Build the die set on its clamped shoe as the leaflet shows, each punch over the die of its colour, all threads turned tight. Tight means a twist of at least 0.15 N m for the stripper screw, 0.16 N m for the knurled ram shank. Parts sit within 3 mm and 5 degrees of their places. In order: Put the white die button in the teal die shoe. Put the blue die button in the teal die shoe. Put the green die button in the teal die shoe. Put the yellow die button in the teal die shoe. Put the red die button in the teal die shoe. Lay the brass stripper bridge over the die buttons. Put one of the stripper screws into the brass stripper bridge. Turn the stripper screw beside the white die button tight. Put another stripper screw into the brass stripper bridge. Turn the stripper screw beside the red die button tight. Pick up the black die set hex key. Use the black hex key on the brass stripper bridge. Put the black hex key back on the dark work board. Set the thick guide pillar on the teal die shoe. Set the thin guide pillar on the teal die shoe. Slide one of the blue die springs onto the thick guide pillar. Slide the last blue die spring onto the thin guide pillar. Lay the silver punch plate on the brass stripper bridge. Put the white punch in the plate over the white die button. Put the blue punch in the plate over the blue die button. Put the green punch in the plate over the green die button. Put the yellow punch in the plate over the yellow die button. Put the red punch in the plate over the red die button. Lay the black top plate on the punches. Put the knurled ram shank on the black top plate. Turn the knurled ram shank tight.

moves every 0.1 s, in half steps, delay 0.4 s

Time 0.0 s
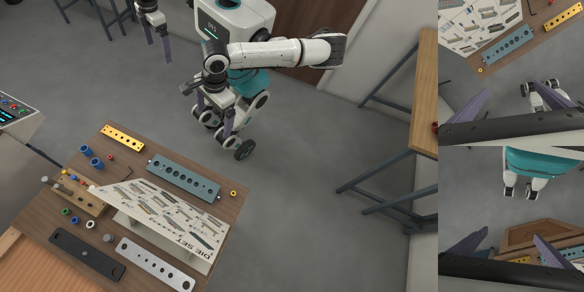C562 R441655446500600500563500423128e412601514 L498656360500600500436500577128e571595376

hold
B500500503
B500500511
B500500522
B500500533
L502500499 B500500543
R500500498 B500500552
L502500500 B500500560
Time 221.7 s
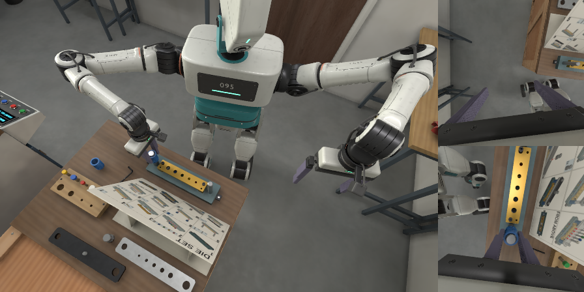C562 R437707350500600500454500411036e380635399 L577656306500600500402500520128e624595364

hold
hold
R500502500500500500510
hold
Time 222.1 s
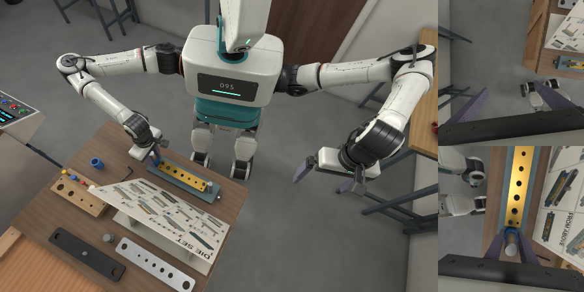C562 R437716350500600500454500411036e380637398 L577656306500600500402500520128e624595364

hold
hold
hold
hold
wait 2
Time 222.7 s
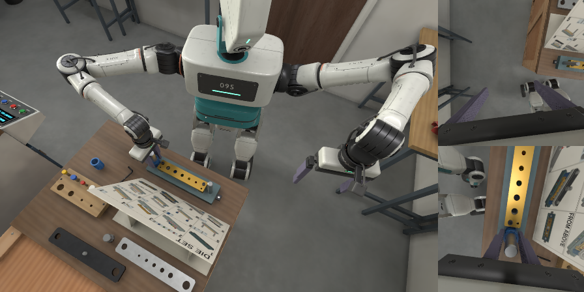C562 R437716350500600500454500411046e380637398 L577656306500600500402500520128e624595364

R500476500
R498454501
R492454508
R478462513500500500508
R449476525
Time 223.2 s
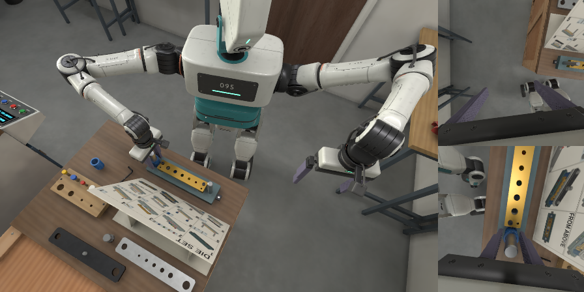C562 R437716350500600500454500411046e380637398 L577656306500600500402500520128e624595364

R422490534
R402500530
R395504518
R393506507
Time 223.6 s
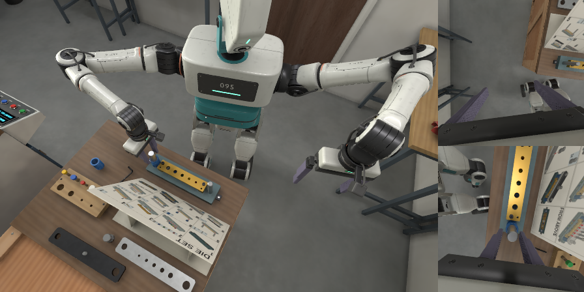C562 R433706352500600500454500411046e379635402 L577656306500600500402500520128e623595364

R392506494
R393508484
R394512478
R397514473
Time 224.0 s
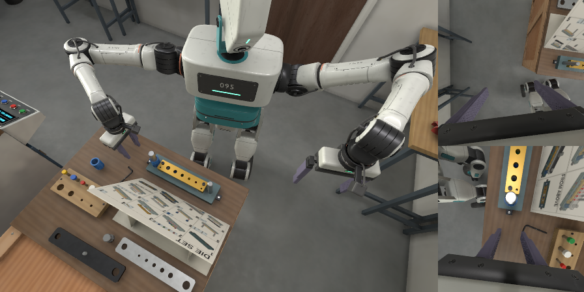C562 R412706358501600500454500411054e376640422 L577656306500600500402500520128e624595364

R405516469
R427518472
R451518480
R476512488
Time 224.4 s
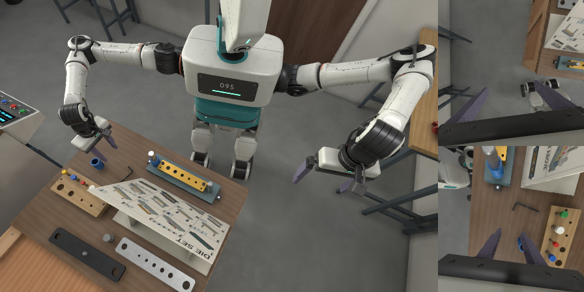C562 R388708354501600500454501411054e377642429 L577656306500600500402500520128e624595364

hold
hold
hold
R500500500
